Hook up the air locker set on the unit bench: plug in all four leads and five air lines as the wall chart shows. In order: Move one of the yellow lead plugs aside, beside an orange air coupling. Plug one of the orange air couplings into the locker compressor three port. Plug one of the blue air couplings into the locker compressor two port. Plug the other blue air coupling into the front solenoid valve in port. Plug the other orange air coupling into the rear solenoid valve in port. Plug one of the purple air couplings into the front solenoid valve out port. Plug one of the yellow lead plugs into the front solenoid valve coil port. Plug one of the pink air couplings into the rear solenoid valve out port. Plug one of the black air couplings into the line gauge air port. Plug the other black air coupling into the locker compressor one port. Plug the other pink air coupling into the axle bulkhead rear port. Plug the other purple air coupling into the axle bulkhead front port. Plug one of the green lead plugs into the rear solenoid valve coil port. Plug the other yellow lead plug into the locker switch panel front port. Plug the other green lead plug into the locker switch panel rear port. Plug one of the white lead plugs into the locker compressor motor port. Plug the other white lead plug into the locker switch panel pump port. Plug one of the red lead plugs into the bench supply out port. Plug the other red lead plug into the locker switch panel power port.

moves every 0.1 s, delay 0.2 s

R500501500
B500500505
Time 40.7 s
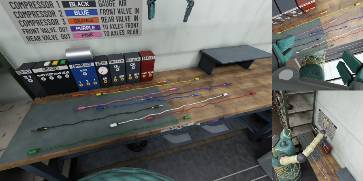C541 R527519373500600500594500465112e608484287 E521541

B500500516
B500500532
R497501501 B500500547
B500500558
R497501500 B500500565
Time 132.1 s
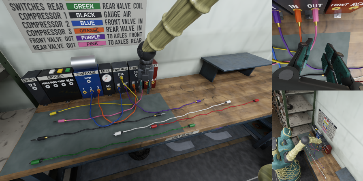C538 R511602382501600508599500489036e562466304 E496539

R504502481500517500500
R505502481500517500503e486492482
R505503481500518500500e487492482
R505502481499518500503
R504502481499518499500
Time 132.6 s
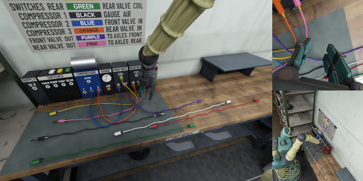C538 R514602372503600508590501456042e553461294 E496539

R504502481500518499503
R505503480500517500500
R506502481500517500503
R506503481499517500500
R504502481500517500503
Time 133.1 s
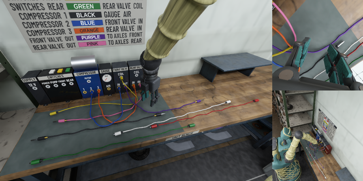C538 R517603361506600506570500428050e543457284 E496539

R504503482500518500500
R505505483500518500500e487498486
R504509485499517500500e487500491
R503512488499516500500e486501495
R502513492500513499500e487502499
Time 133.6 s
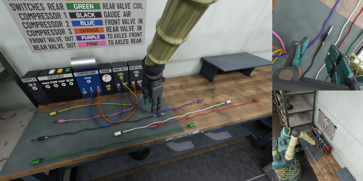C538 R520605352508600504542500409053e535456276 E496539

R501511496500508500503e491502502
R500507498500504500500e496501501
Re500500498
R500501500
R500501500
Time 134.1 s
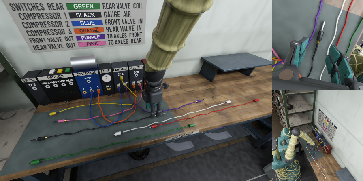C538 R520610348509600502526500403056e529457276 E496539

hold
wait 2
R501505500502500503465
R502510501505500507500
R503512501507499508500
R503510501506499507500
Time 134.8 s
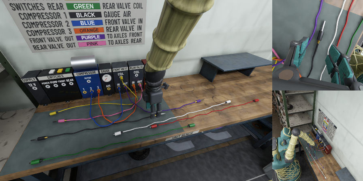C538 R521610348507600503526501403055e531457277 E496539

R501506500504500504500
R500504500
R499510500
R500516500
R501513499
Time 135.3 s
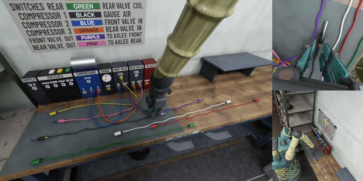C538 R522614349497599512526512404021e540456281 E496539

R501505497
R501501495
R500501496
R499503499497500497500
R499504500494500494500
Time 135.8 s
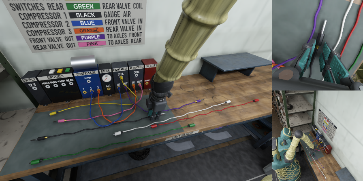C538 R522619348497599512526512404021e539458284 E496539

R498505500494500492500
R499506500494500493500
R499506500496500495500
R499506501499500498478
hold
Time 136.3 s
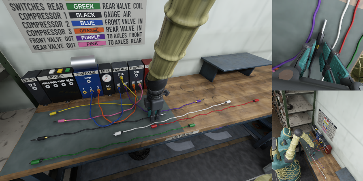C538 R522619347506600504526503404021e529460285 E496539

hold
hold
hold
hold
R500498499
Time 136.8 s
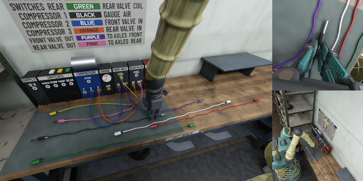C538 R521619348508600502526500404013e527460285 E496539

R500488500500499499500
R499470500500496500500
R496457500500494500500e520483462
R490455503500490500500e522485465
R483462506500486500500e537489481
R477472508499483500500e544494497
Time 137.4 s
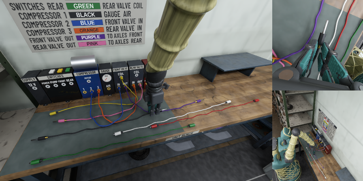C538 R521607348508600503531500405013e531456274 E496539

R476481509499482500500e531498504
R474488509500482500500e516501506
R472492509500482500500e509501508
R472494509500482500500
R473495509500481501500
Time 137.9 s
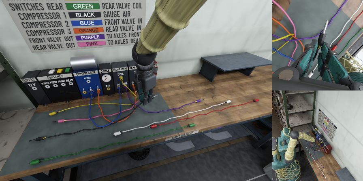C538 R509592351508600505559499419013e545453272 E496539

R473495508500481501500
R473494508500482501500
R473495508500482500500
R472495509500482500500
R473495509500482501500e507506517
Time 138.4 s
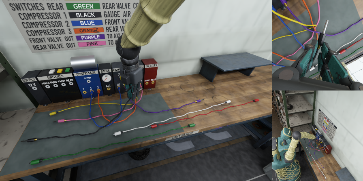C538 R494588356505600507583499445013e547455279 E496539

R474495508500482501500e508506518
R474495509500482500500e505507517
R473496509500482500500e503508518
R473500509500482501500
R474504510501481501500
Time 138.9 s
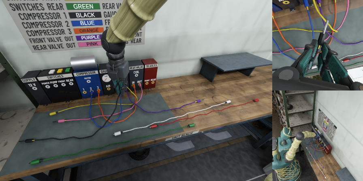C538 R479585361503600508597499477013e548459288 E496539

R475512512500482500500
R475519513500482500500
R480528513500485500500
R487533511500489501500e492517526
R492535510501493501500e492516523
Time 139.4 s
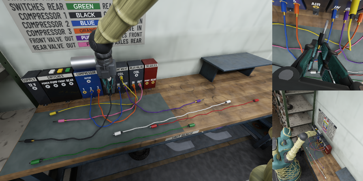C538 R465589367500600508599499512013e545466302 E496539

R496534509501496501500e491513519
R498528506500497500500e492510513
R499521504500498500500e494508509
R500512502e498504504
hold
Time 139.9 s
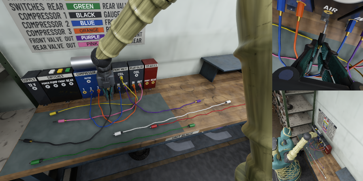C538 R460606372498600508597500525013e539474314 E496539

hold
hold
R498500504501500500500
R496500509
R496501512
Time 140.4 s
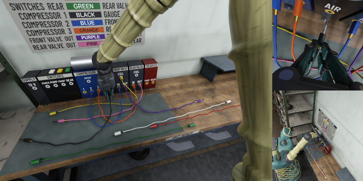C538 R460608372498600508597500525013e538476316 E496539

R496501514
R496501514
R497501514
R497501514502500500500
R496501518
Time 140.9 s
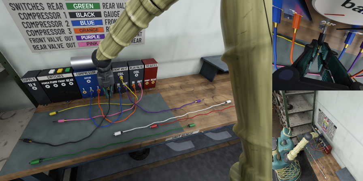C538 R458608379498600509597500525013e536478319 E496539

R495501518503500501500
R494502521505500502500
R495502518
hold
hold
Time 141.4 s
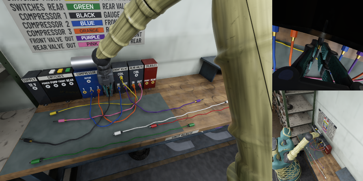C538 R457609384498600509597499525013e535481322 E496539

R498501507502499501500e505498500
R499500502501499501513
R499500501
hold
R500501499
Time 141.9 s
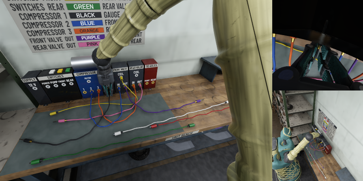C538 R457609384498600509597500525015e536481322 E496539

R502500499500500500500
R502495495500499500500
R500489489500497500500
R492484478500493500503
R482484469500489500505
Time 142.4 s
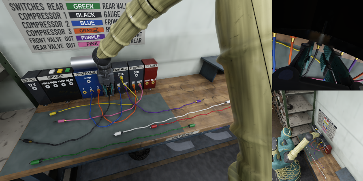C538 R457608383498600509597500526026e537480320 E496539

R471491464500486500500
R464499464499485500504e488499496
R461503465499485499500e485503500
R462504466500485500504
R461503464500484500500
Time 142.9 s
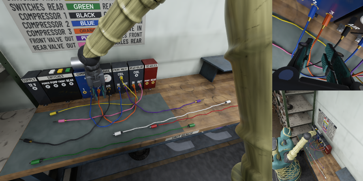C538 R448601369496599509590500543034e535476315 E496539

R461502464499484500503
R460503464499484500500
R461503464500485501504e481506500
R461503464500485501500
R461503464499484500503
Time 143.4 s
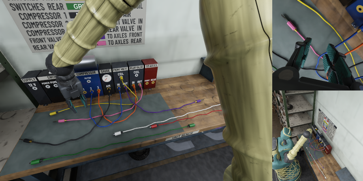C538 R425602347494600507571499570042e522478314 E496539

R462503465499485500500
R462503465500485501504e481514507
R461503464500484501500e484524520
R462504465499484500503e484531525
R464507468499484500500e482535527
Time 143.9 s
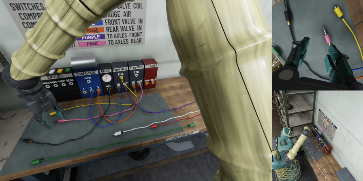C538 R404603327493600505548499588052e510483315 E496539

R468511471500485500500e483537526
R480514481500488501500e488533523
R492515492500492501500e496521515
R499510498500496501500
hold
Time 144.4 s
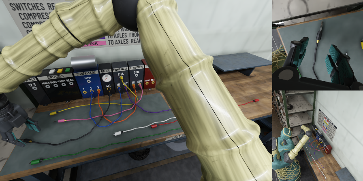C538 R387607311492600502523499597055e500502328 E496539

R500501500
hold
hold
hold
R500509501499499500466
R501517503499499499500
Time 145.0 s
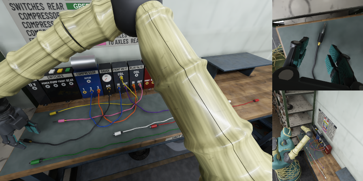C538 R386610310491600502518500598055e499504329 E496539

R501520503e497508505
R501519501e499513509
R501517500e501516512
R500513500e501514510
R499507499e501506505
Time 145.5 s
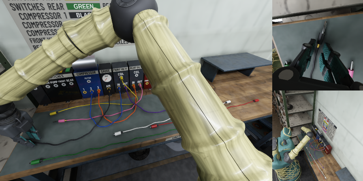C538 R386616311492600501517500599022e498509332 E496539

R499507499500500500490
R499507499500500501490
R499507499500500501490
R500507500500500501493
R500507500500500500493
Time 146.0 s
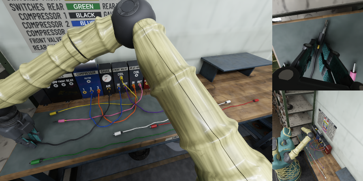C538 R386619311492600501517500599014e497513335 E496539

R500507500500500500493
R500505500
R500498500
R500487500500501500500
R501468501500503501500e512484496
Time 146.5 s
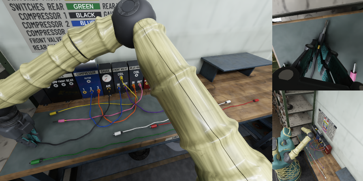C538 R386619311492600501517500599013e497513335 E496539

R505455505500506500500e519479495
R513457514500511500500e524476495
R519466521500515500500e527477496
R524479525500518500500e527481498
R526491528500519500500
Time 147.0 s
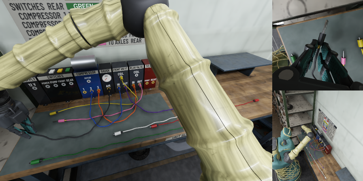C538 R389602314492600502527500596013e505504333 E496539

R526497529499519500500
R526499529500519499500
R527499529500519499500
R527499529500519500500e522490499
R527500530500519500500e522492499
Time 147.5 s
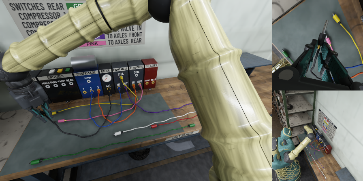C538 R401596328492600504556501583013e519496332 E496539

R527500529500519499500e520491498
R526499528500519499500e518491497
R526500528501519500500e517491496
R524506530501519500500e513495498
R521513531500518499500
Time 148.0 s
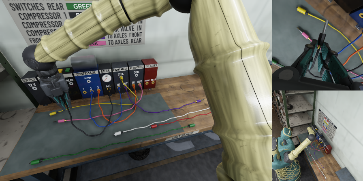C538 R417595346495600506584501555013e530492332 E496539

R512522528500514499500
R504529522500509500500
R500527515501506500500
R499520510501503500500e494508506
R499511504
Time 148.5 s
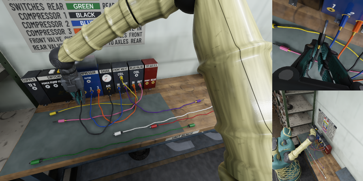C538 R426603361498600507596500528013e532493334 E496539

hold
R499501499
hold
hold
hold
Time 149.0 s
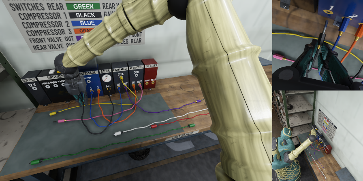C538 R425609364498600508597500526013e530496335 E496539

R498501503
R496501507500501500500
R496501508
R497501507
R499501505
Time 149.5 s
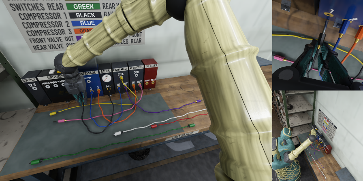C538 R424609365498600508597500526013e529497336 E496539

R499501505
R498500506
R498500507
R498501509
R497501511
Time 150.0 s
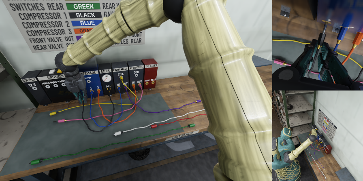C538 R423609368498600508597500525013e528498337 E496539

R496501515e500506504
R496502517502500501500e500505503
R497502518504500501500e499501501
R496502521505500502500e498500500
R496502520
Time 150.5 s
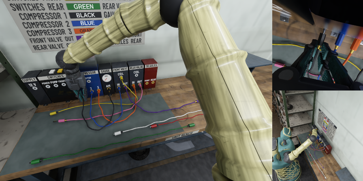C538 R422608372499600506597500525013e527501339 E496539

hold
R497501513504500501500
hold
hold
R498502513
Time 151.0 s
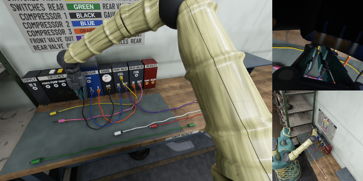C538 R421609375498600508597500525013e527502340 E496539

R497502514
R497502514504500501500
R496502515
hold
R496502515504500502500
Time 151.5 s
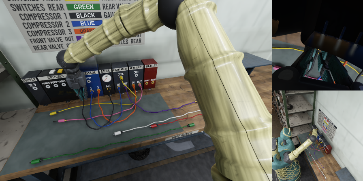C538 R421609375498600508597500525013e526502340 E496539

hold
hold
R498501509502500501500
R499501504501500501513
R500501503501500501500
hold
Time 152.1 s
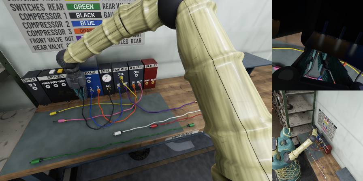C538 R421608375499600508597500525013e526502339 E496539

R500501500
R500500499
R501494495499498500500
R502488490500496500500
R501486484500490500503
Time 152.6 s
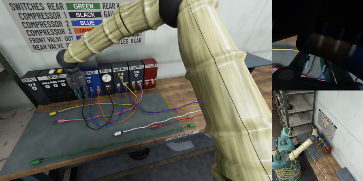C538 R421608375498600509597500525026e527501338 E496539

R498487480500485500505e512496499
R496492481500483500500e510500502
R495497483500482500503e507502504
R495501485499481500500
R494503486499481500503
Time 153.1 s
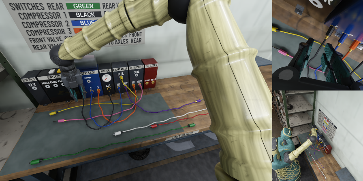C538 R421601367496600508590500544031e531498338 E496539

R494503487500482500500
R494502486500482500504
R494502485500482500500e502508506
R494503486500482500503e502509507
R494504487500482500500e501508506
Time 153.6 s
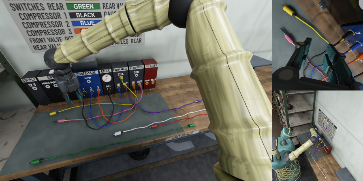C538 R418602358493600506566500575041e533501341 E496539

R493502486500482500503e500507505
R494503486500482500500e500508505
R494503486499482500503e500508505
R494503486499482500500e499508505
R494503486500482500504e499508505
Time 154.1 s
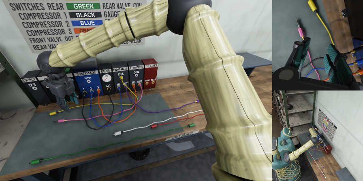C538 R414603350492600503536500593050e533506344 E496539

R494504486500482500500e498509506
R495506488500482500500e497510506
R495509489500482500500e497511506
R496512490500483500500e497512506
R497512493500487500500
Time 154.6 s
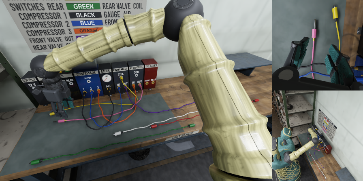C538 R412605344492600500505500600054e531512347 E496539

R498511496500492500500
R499507498500496500500
hold
R500501500
hold
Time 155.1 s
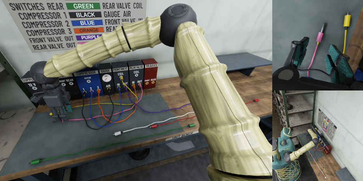C538 R410610341492600499484500599054e529517350 E496539

R500502500500500500468
R501508499
R501515499
R500519500e499507504
R500519500500501500500e499508504
R501517500
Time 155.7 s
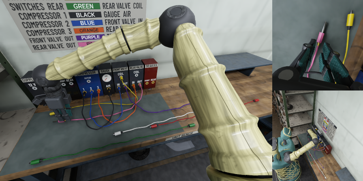C538 R410614341492600499484500599022e529518350 E496539

R500512500
R500506500
R500506500
R500506500500500501490
R500506500500500501490
